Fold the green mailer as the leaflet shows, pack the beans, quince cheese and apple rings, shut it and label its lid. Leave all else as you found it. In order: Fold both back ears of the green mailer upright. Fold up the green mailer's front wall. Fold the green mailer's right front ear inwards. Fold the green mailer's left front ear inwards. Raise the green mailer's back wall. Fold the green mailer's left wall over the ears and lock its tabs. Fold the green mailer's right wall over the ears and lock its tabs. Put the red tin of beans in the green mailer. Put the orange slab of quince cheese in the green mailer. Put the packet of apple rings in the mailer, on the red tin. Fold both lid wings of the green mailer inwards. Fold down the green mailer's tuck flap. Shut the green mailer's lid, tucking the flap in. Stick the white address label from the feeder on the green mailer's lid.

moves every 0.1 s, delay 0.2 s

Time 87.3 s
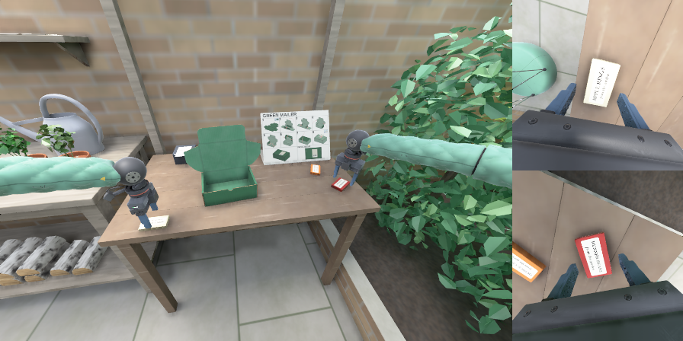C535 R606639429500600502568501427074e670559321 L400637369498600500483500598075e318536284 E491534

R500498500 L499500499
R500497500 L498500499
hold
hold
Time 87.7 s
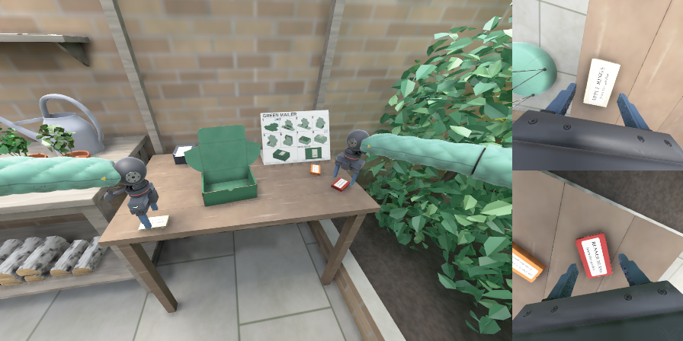C535 R607639430500600502568501427074e670559321 L400637369498600500483500598075e318536284 E491534

hold
R499504502499500500500
R498510504
R498515503499500500500
R499516501500500500497
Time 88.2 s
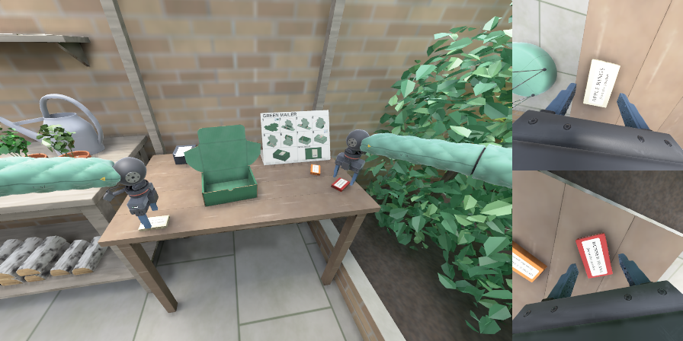C535 R607639430500600501568501427074e669559321 L399637369498600500483500598075e318536284 E491534

R499512499500500500500
R499507498
R499501499500500500497
R499499499
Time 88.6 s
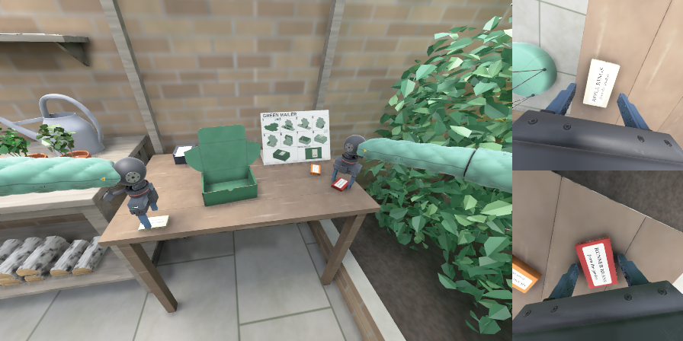C535 R606646431500600500568500427071e668561323 L399637369498600500483500598075e318536284 E491534

R499498499500500500497
hold
R500498499500500500497
hold
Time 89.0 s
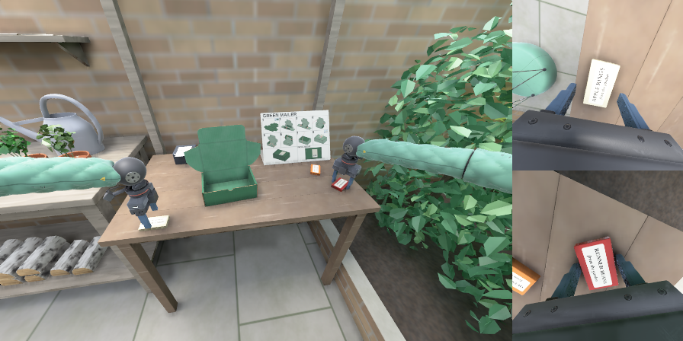C535 R606647431500600500568500427065e668562323 L399637369498600500483500598075e318536284 E491534

R499498499500500500497
hold
R499498499500500500497
hold
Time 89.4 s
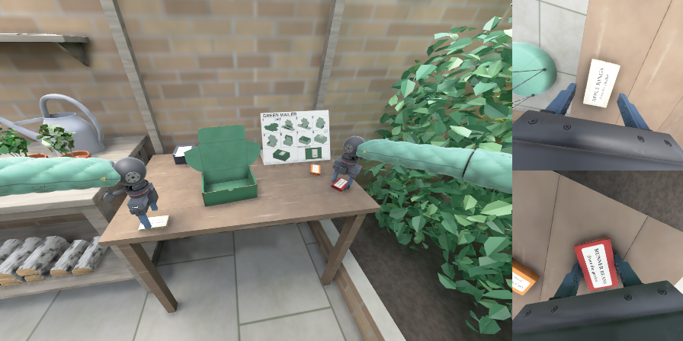C535 R606647431499600500568500427059e668562323 L399637369498600500483500598075e318536284 E491534

R500498499501500500497
hold
R499487499
R499468499
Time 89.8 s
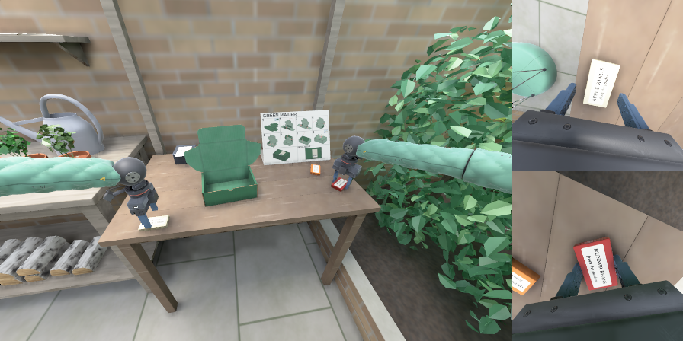C535 R606647431499600500568500427056e668562323 L399637369498600500483500598075e318536284 E491534

R498448499
R496438498e497483504
R483445497500497499500e493482509
R463461495500492500500
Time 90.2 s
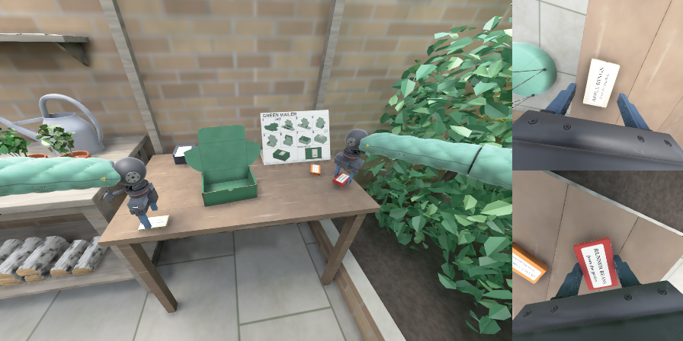C535 R606636431499600501568501427056e669559322 L399637369498600500483500598075e318536284 E491534

R445480493499489500500
R437490493499487500500
R437496492500487500500
R436497491500487500500e471497533
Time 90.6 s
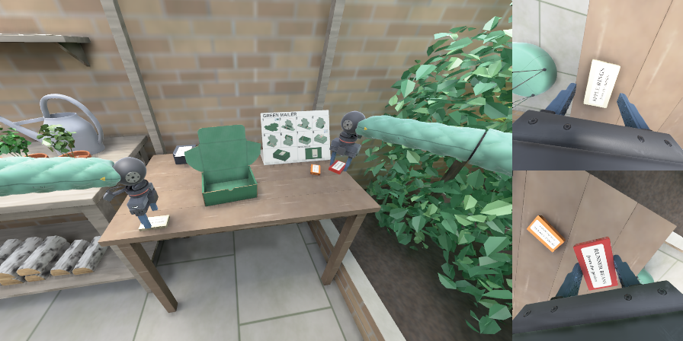C535 R593619430499600500575501434056e666553326 L399637369498600500483500598075e318536284 E491534

R435496491500487500500e468495534
R436496492500487500500
R435497492500487500500
R436496492500487500500
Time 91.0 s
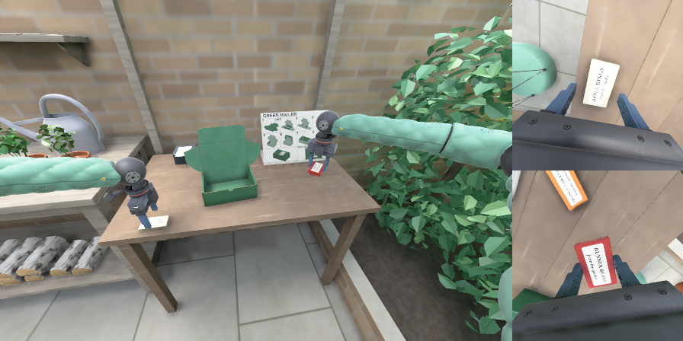C535 R567618427500600500586500449056e656551337 L400637369498600500483500598075e318536284 E491534

R436497491500487500500e459499534
R437497492500487501500e457499533
R438497492500487501500e455500532
R439498492500487500500e454502530
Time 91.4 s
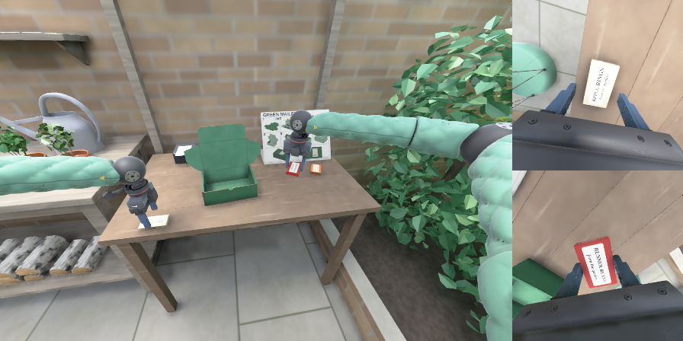C535 R540617423501600500594499466056e642550350 L400636369498600500483500598075e319536283 E491534

R438497492501487500500e451501529
R436497492501487501500e448502528
R438496492500487501500
R438496492500487500500
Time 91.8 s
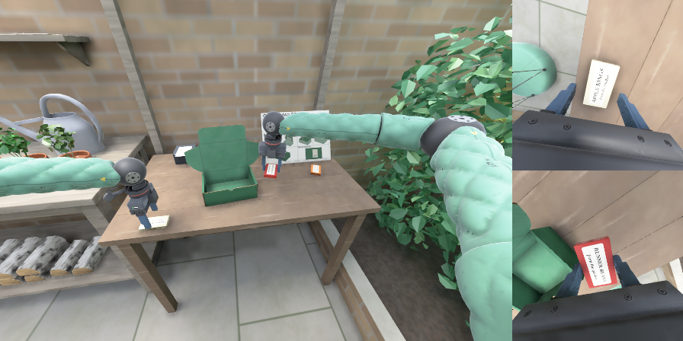C535 R513617420500600500599500485056e625550362 L400637369498600500483500598075e319536284 E491534

R438497492500487500500
R438497493500487501500
R440497492500487501500e442502517
R440498492501487500500
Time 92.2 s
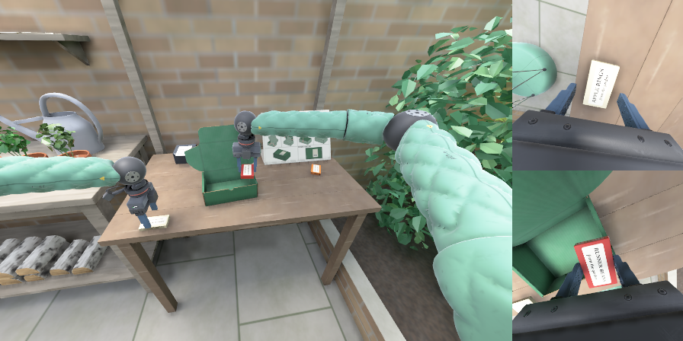C535 R486616418500600500600500504056e604549371 L400637369498600500483500598075e319536283 E491534

R450502493501490500500
R464512494500493501500
R482514497500496501500
R495508499
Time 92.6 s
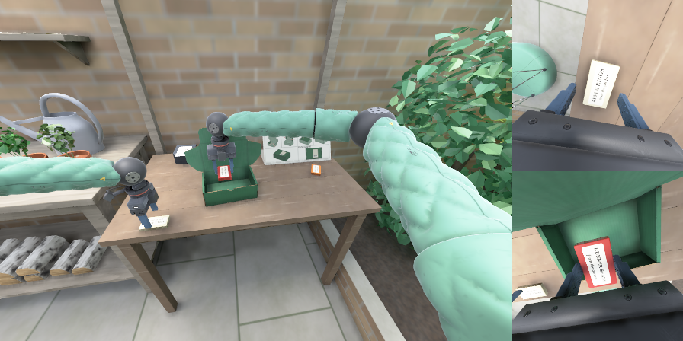C535 R462617415501600500598499521056e583550376 L400637369498600500483500598075e320536284 E491534

hold
hold
hold
hold
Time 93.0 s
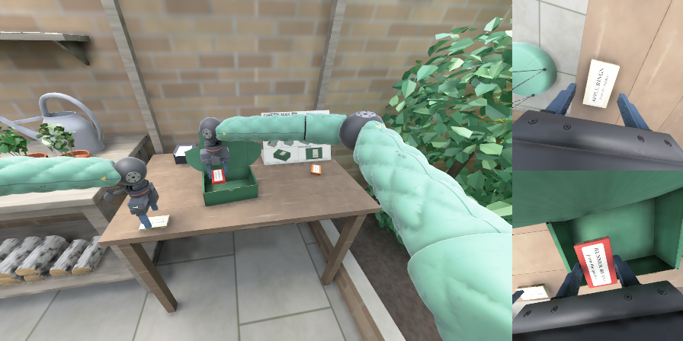C535 R457621414500600500597500525056e578552377 L401637369498600500483500598075e320536284 E491534

hold
R503498499
hold
hold
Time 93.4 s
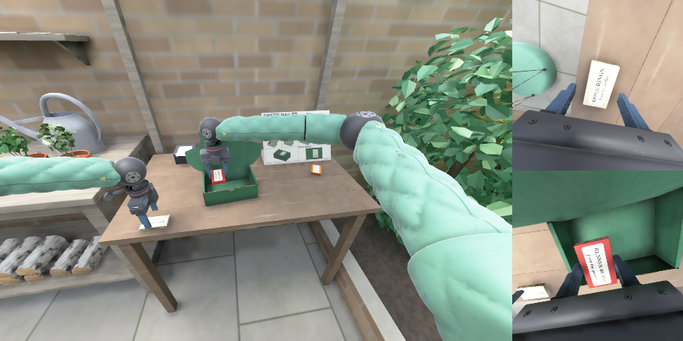C535 R457621414500600500597500525056e578552377 L400637369498600500483500598075e320536284 E491534

hold
hold
R501520499
R501540499
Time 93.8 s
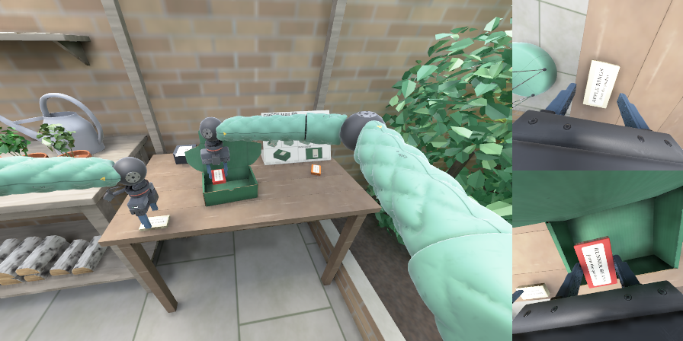C535 R458621414500600500597500525056e579552377 L400637369498600500483500598075e320536284 E491534

R500549500
R500542501
R500533499
R500523499
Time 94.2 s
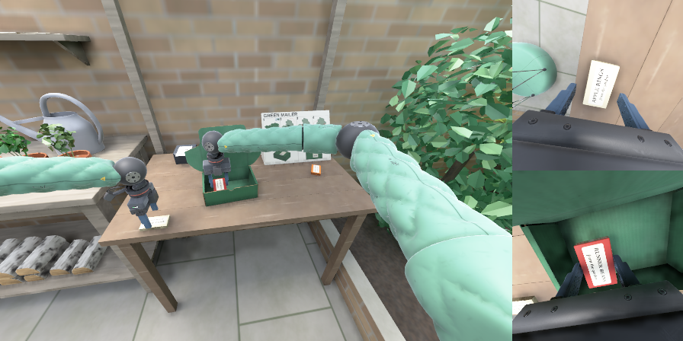C535 R458634414500600500597500525056e578560378 L400637369498600500483500598075e320536284 E491534

R500512498
R501503499
hold
hold
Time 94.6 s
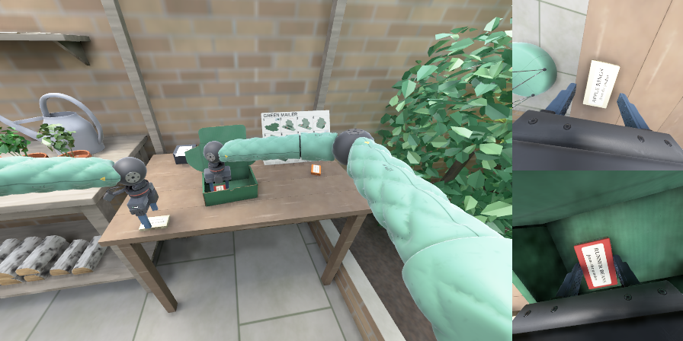C535 R457645415500600500597500525056e577566377 L400637369498600500483500598075e320536284 E491534

R501500499500500500515
hold
hold
R501500499
hold
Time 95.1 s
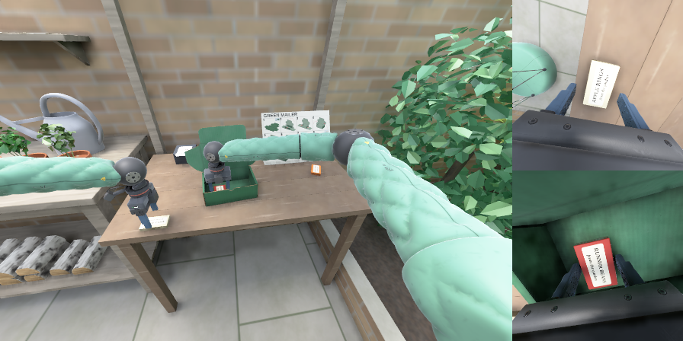C535 R457646415500600500597500525070e576566378 L400637369498600500483500598075e320536284 E491534

hold
R501486499
R501467499e496486501
R501448499e498475501
R501438499
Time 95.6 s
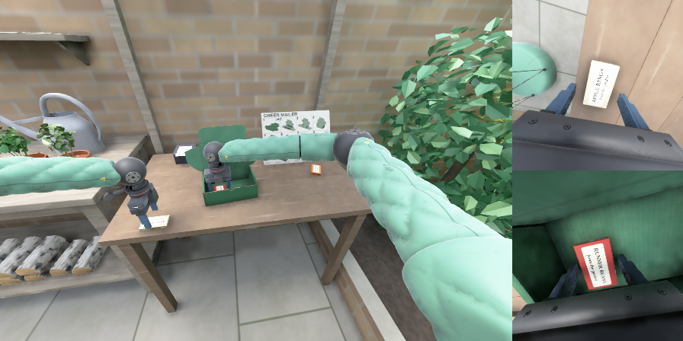C535 R457644414500600500597500525071e577565377 L400637369498600500483500598075e320536284 E491534

R502435499
R502433500
R512439503500501500500
R528449508500503500500
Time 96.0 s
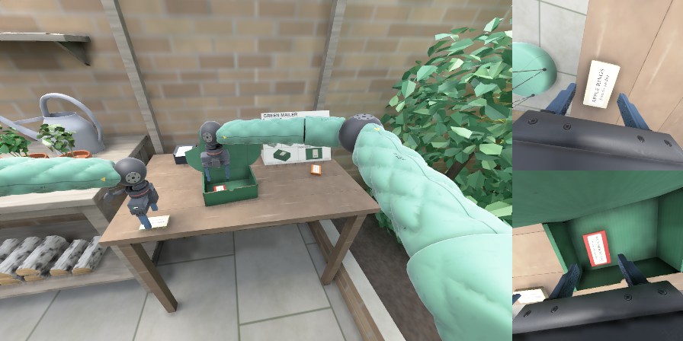C535 R457621414500600500597500525071e579553377 L400637369498600500483500598075e320536284 E491534

R544461514500504500500
R555473518500505500500e536490491
R559482520500505500500e537494490
R560484520500506500500e537498489
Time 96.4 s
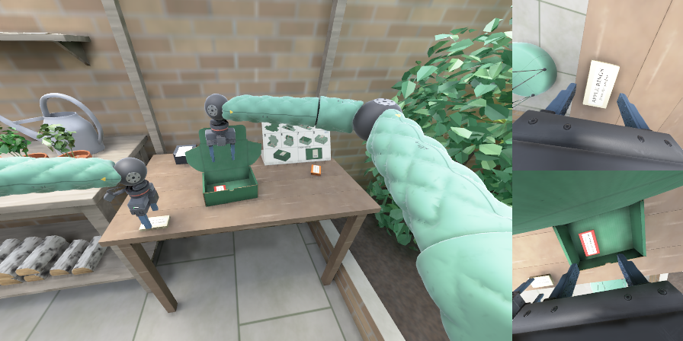C535 R468600418500600501598500521071e588543375 L401638369498600500483500598075e320536284 E491534

R559484519499506500500e534500489
R561484520500506500500e533499488
R561484520500505500500
R561484519500505500500
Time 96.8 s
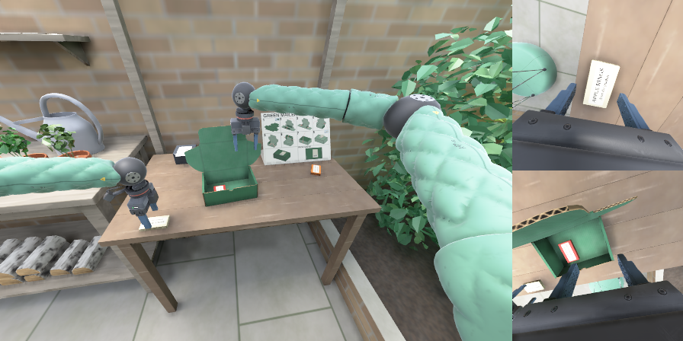C535 R488593425499600501599500514071e605539369 L400637369498600500483500598075e319536284 E491534

R561483520500506499500
R561484520500506499500
R559488520500506500500e522500488
R560494521500506500500e521502488
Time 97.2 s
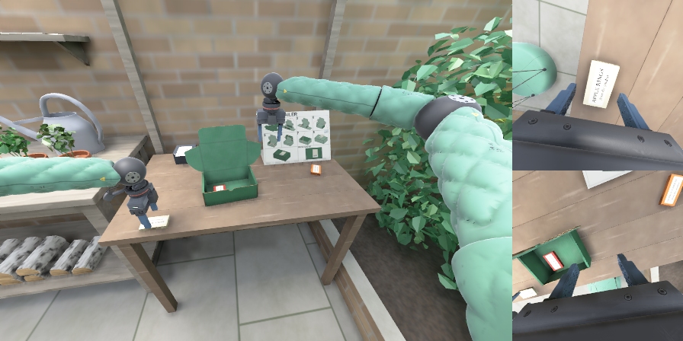C535 R517586435500600500600500505071e621538362 L400637369498600500483500598075e319536283 E491534

R559506521500507500500e518506490
R555522520500508500500
R549533520500508500500
R549539520500508499500
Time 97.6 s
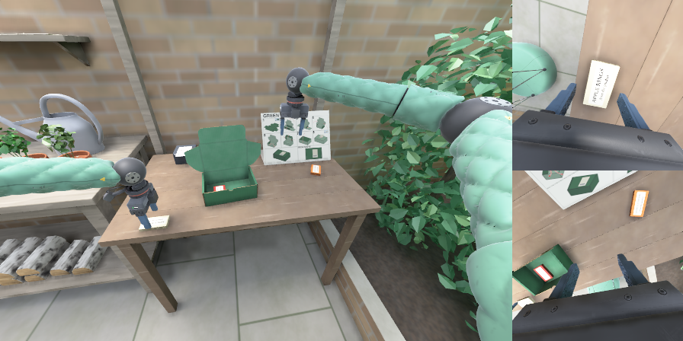C535 R541585444499600500600501496071e632539355 L400637369498600500483500598075e319536284 E491534

R546539519501508499500
R545539518501508500500
R545540518501508500500
R545541518500508500500
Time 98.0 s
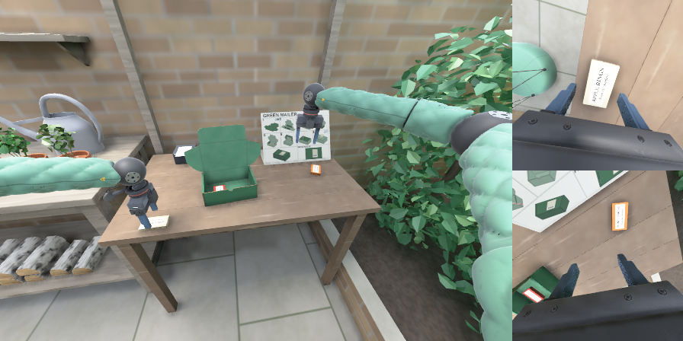C535 R562600453500600500599500484071e639546352 L400637369498600500483500598075e319536283 E491534

R539545515500507500500e497519503
R527549511501505500500
R515550506
R505543501
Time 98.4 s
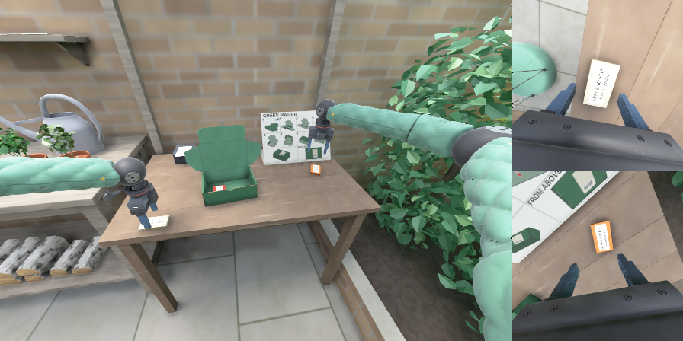C535 R579618461499600499596501473071e642554350 L400637369498600500483500598075e318536283 E491534

R500529499
R499512499
hold
hold
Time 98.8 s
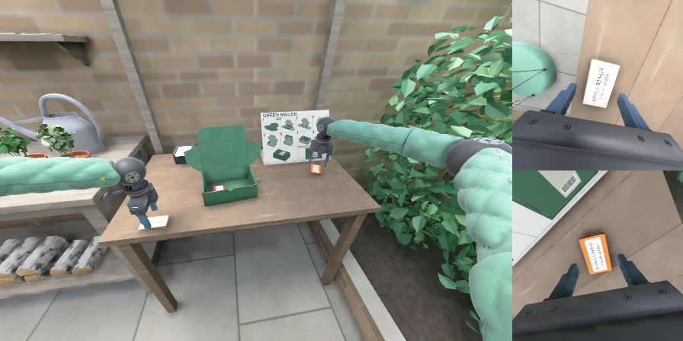C535 R584637462499600500596501471071e642561350 L400637369498600500483500598075e318536283 E491534

hold
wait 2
R499498499
R498498498
hold
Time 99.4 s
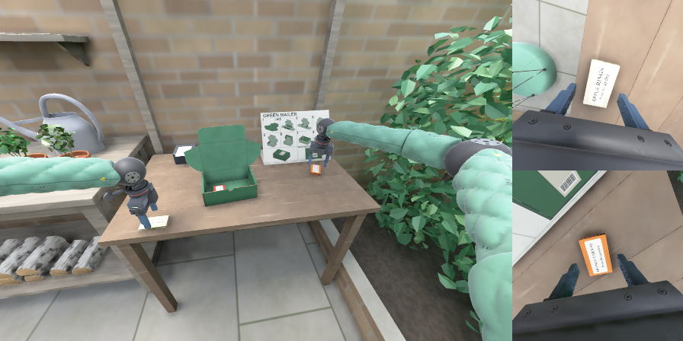C535 R584638463499600500596501472071e642562350 L400637369498600500483500598075e318536283 E491534

R500498499
hold
R500499499
R500505500
R500512501
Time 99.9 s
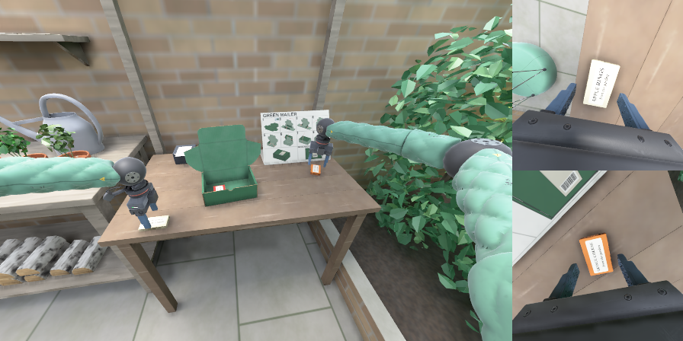C535 R583637463499600500596501472071e642561350 L400637369498600500483500598075e318536283 E491534

R500517501
R500518500500500499497
R500512499
R500506499500500500500
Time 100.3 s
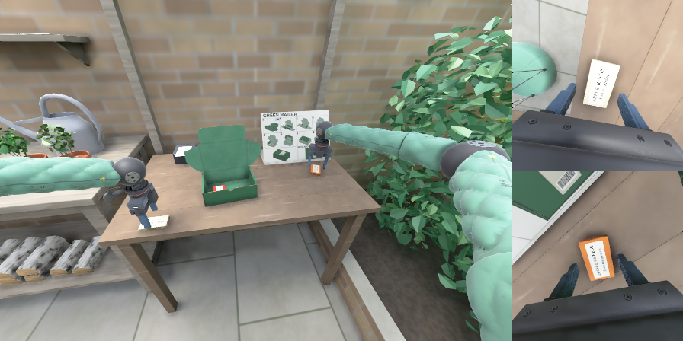C535 R583642463499600500596501472071e641564351 L400637369498600500483500598075e318536283 E491534

R500502499500500500497
hold
R500498499500500500497
hold
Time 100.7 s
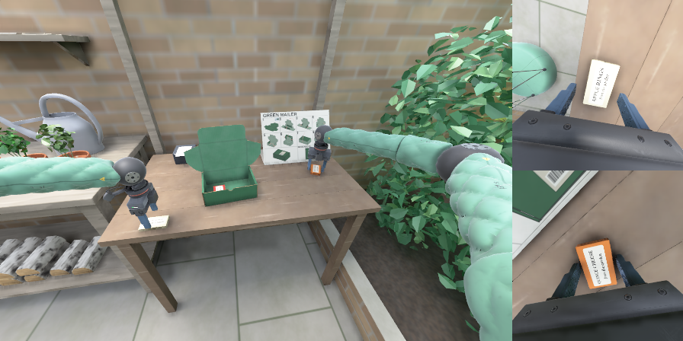C535 R583647463500600500596500472065e640565352 L400637369498600500483500598075e318536283 E491534

R500498499500500500497
hold
R500498499500500500497
hold
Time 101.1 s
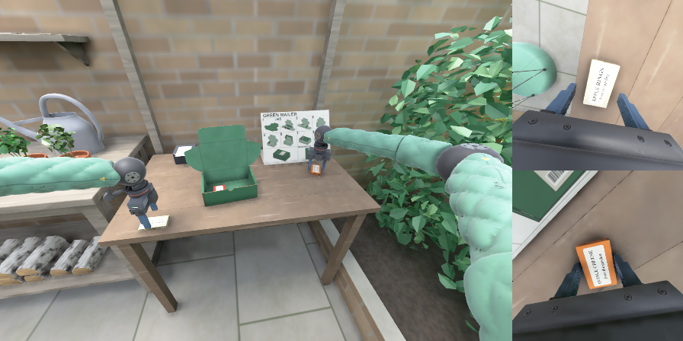C535 R583647463500600500596500472059e640565352 L400637369498600500483500598075e318536283 E491534

R500498499500500500497
hold
R500498499500500500497
hold
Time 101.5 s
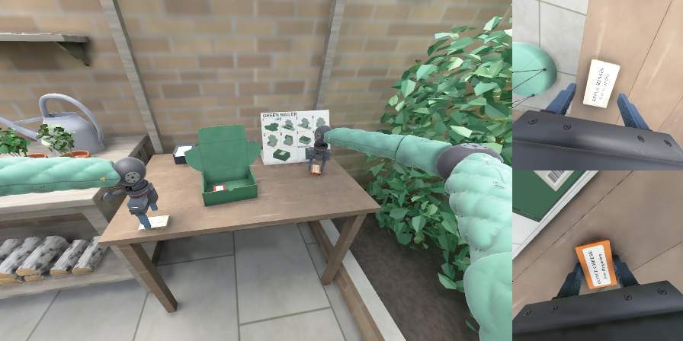C535 R583647463500600500596500472053e640565352 L400637369498600500483500598075e318536283 E491534

R500495499
R500476499
R499455498e496483504
R497440496e498476502
R491436492500499500500
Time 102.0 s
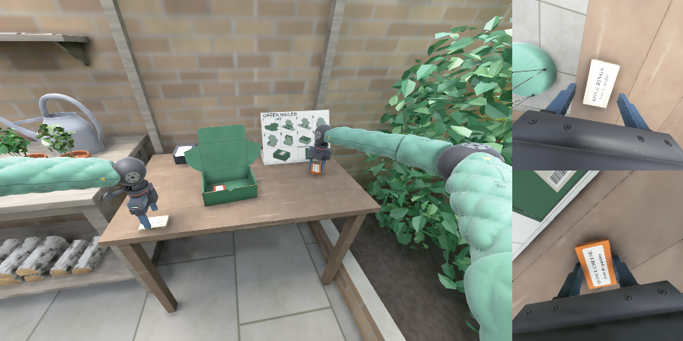C535 R583643463500600500596500472052e640564351 L400637369498600500483500598075e318536283 E491534

R474453482500497500500
R456475470500495500500
R446490463500494500500
R445495462500494500500e490500508
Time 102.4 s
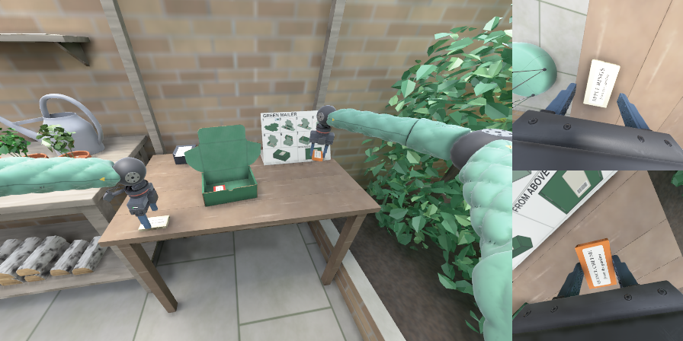C535 R579621460500600500596500473052e642554350 L400637369498600500483500598075e318536284 E491534

R443497461500493500500e487500510
R443497460500493501500e483499513
R446498461499494501500e481501514
R445497462499494500500e479501515
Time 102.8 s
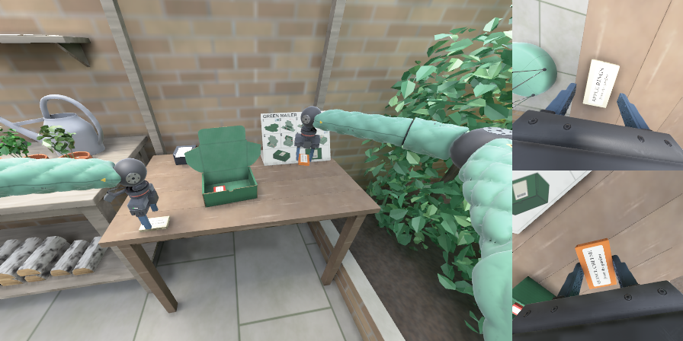C535 R555620444500600501598500482052e641554350 L400638369498600500483500598075e319536284 E491534

R445497462500494500500e477500516
R443498461500493501500e473500518
R442497467500492501500
R440496476499491500500
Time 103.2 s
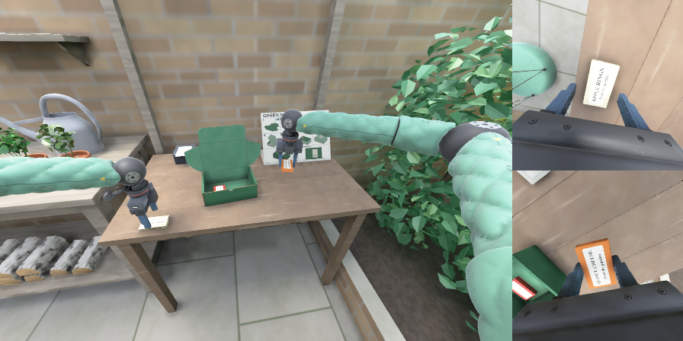C535 R535618431501600500600500490052e635552355 L400637369498600500483500598075e319536283 E491534

R436497487499489500500
R436496498500488500500
R435496503500486501500e439502527
R440498504500487501500e441502523
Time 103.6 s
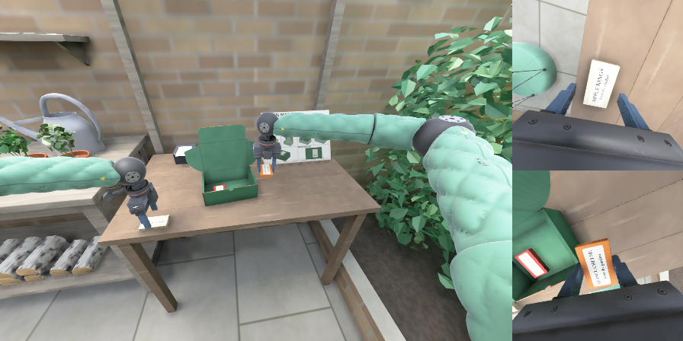C535 R507617419500600500600500505052e621551364 L400637369498600500483500598075e319536284 E491534

R453506503500490501500
R472514501501494500500
R488512500
hold
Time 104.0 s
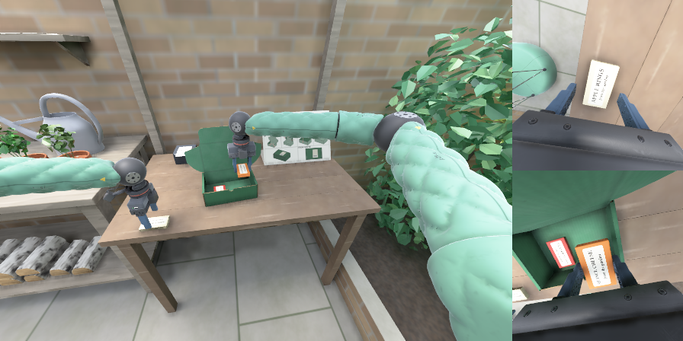C535 R483618420500600499597500522052e600552372 L400638369498600500483500598075e320536283 E491534

R501498500500500501500
hold
hold
hold
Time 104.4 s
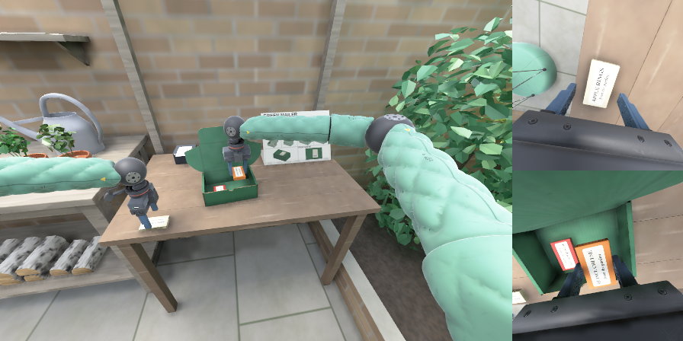C535 R479621420500600500597500525052e597553373 L400637369498600500483500598075e319536284 E491534

hold
R503498499
R504498499
hold
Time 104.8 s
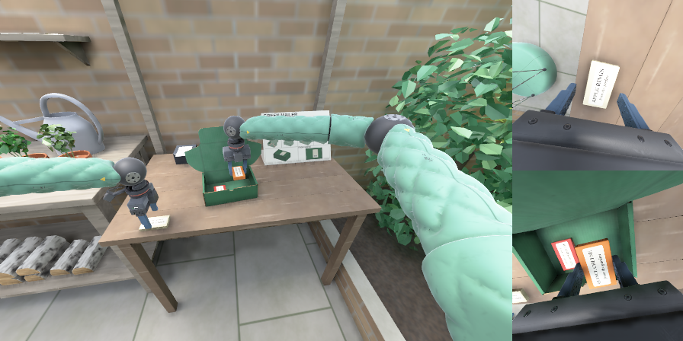C535 R479621420500600500597500525052e597553373 L400637369498600500483500598075e319536284 E491534

hold
hold
R501519499 L501506502500500499497
R501540499 L502515505500500498500
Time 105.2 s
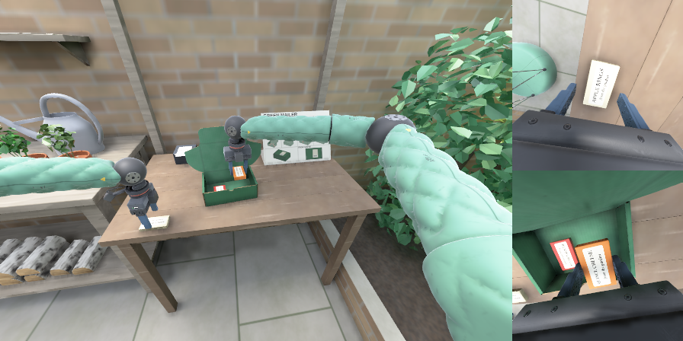C535 R480621420500600500597500525052e597553373 L400637369498600500483500598075e319536284 E491534

R501549499 L502519504
R501542500 L501518502501500500497e503516510
R502533499 L501512499e501514506
R501522498e491512502 L501506498500500500497
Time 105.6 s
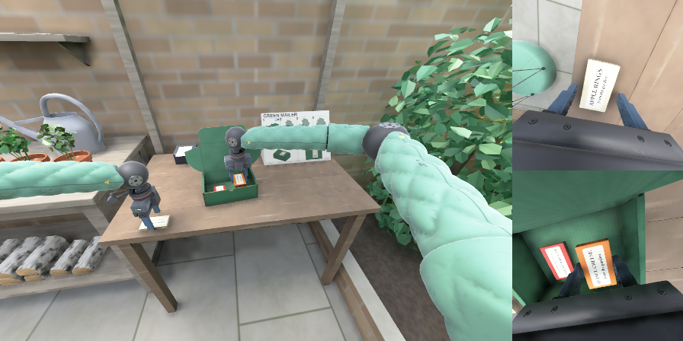C535 R479635420500600500597500525052e596560374 L400643371500600500483500599072e320538286 E491534

R501511498e491508502 L501501498
L501500499500500500497
hold
L501499499500500500497
